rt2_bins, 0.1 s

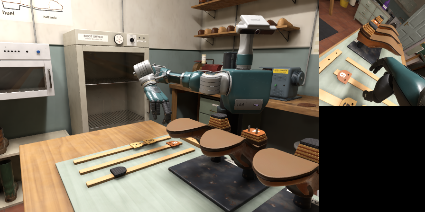R 291 -412 962, 2 1 -100, 81 59 2, 58, tips 15 10 124, 24 83 125, 6 83 125, -10 40 66, -22 40 59. Base. Camera 1098 -396 1208, -97 -2 -23, -3 100 1

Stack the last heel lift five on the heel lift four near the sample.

0 119 117 117 128 128 128 100 128 128 128 128 128 128 128 128 128 128 128 128 128 128 128 128 128 128
